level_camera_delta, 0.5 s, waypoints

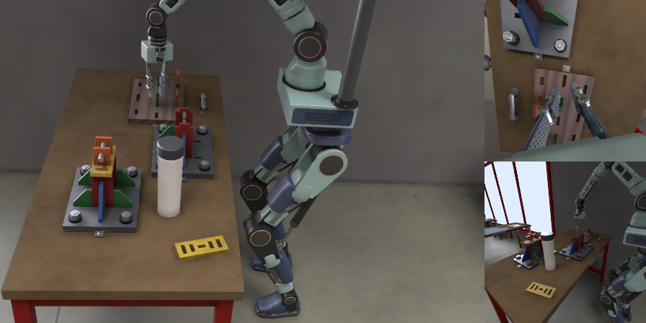R -209 967 1811, 0 100 0, -88 0 -48, 27. Base. Camera 1839, 6 56 82, 99 -10 0

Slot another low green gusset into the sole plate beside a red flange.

R497509583501549501500 B500500500
